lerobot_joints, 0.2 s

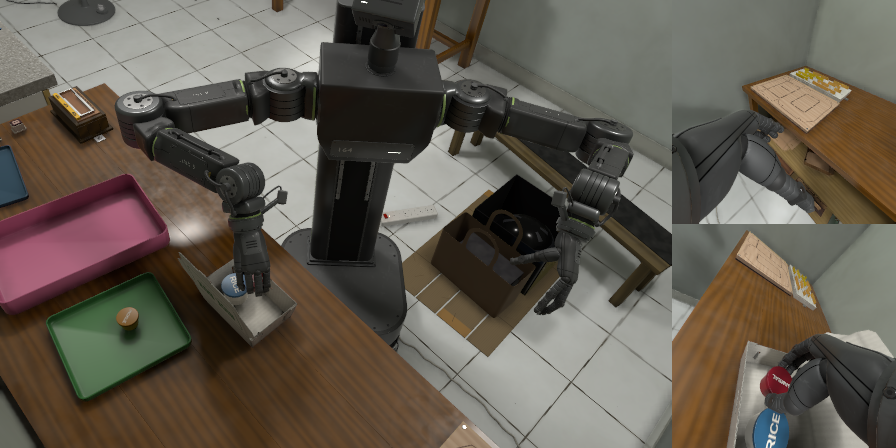R joints 91 73 -84 128 69 -66 44, 471 -239 97, 1 0 -100, 97 26 1, 34, tips 13 15 104, 17 62 105, 4 62 106, -10 56 102, -24 57 92. L joints 87 74 -69 111 89 -60 73, 533 252 200, 9 -68 -73, -94 -29 16, 81, tips 13 10 103, 18 -89 104, 3 -90 105, -11 -90 102, -24 -88 86. Torso joints 604. Base. Camera 1077 -178 994, -64 8 -76, 2 100 9
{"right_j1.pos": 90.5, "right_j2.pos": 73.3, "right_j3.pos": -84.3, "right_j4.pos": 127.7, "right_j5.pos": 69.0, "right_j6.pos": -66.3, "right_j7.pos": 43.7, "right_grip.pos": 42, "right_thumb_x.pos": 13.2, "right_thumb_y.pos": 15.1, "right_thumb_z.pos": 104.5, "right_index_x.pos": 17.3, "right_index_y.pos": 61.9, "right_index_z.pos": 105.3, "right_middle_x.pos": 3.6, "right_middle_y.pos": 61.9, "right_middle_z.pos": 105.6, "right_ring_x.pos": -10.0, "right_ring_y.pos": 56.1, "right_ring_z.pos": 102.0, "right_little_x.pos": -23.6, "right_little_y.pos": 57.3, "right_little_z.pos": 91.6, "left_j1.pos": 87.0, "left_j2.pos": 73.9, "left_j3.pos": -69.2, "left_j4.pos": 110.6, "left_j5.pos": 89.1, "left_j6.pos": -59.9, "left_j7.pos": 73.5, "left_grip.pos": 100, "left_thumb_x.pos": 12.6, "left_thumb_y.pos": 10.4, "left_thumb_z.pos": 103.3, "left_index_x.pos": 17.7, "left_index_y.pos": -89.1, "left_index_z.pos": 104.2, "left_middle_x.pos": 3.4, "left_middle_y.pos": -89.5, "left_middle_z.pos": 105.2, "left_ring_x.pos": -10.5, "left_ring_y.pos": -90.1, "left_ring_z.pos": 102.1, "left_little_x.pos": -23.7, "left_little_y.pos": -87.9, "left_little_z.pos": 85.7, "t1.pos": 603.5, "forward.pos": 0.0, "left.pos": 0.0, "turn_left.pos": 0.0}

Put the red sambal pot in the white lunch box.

{"right_j1.pos": 90.1, "right_j2.pos": 73.2, "right_j3.pos": -84.6, "right_j4.pos": 127.8, "right_j5.pos": 67.7, "right_j6.pos": -66.6, "right_j7.pos": 45.6, "right_grip.pos": 24, "right_thumb_x.pos": 13.9, "right_thumb_y.pos": 27.3, "right_thumb_z.pos": 102.4, "right_index_x.pos": 17.0, "right_index_y.pos": 54.5, "right_index_z.pos": 104.1, "right_middle_x.pos": 3.0, "right_middle_y.pos": 57.7, "right_middle_z.pos": 104.4, "right_ring_x.pos": -10.0, "right_ring_y.pos": 56.0, "right_ring_z.pos": 102.0, "right_little_x.pos": -23.6, "right_little_y.pos": 57.2, "right_little_z.pos": 91.6, "left_j1.pos": 87.0, "left_j2.pos": 73.9, "left_j3.pos": -69.2, "left_j4.pos": 110.6, "left_j5.pos": 89.1, "left_j6.pos": -59.9, "left_j7.pos": 73.5, "left_grip.pos": 100, "left_thumb_x.pos": 12.6, "left_thumb_y.pos": 10.4, "left_thumb_z.pos": 103.3, "left_index_x.pos": 17.7, "left_index_y.pos": -89.1, "left_index_z.pos": 104.2, "left_middle_x.pos": 3.4, "left_middle_y.pos": -89.5, "left_middle_z.pos": 105.2, "left_ring_x.pos": -10.5, "left_ring_y.pos": -90.1, "left_ring_z.pos": 102.1, "left_little_x.pos": -23.7, "left_little_y.pos": -87.9, "left_little_z.pos": 85.7, "t1.pos": 603.5, "forward.pos": 0.1, "left.pos": -0.1, "turn_left.pos": 0.0}
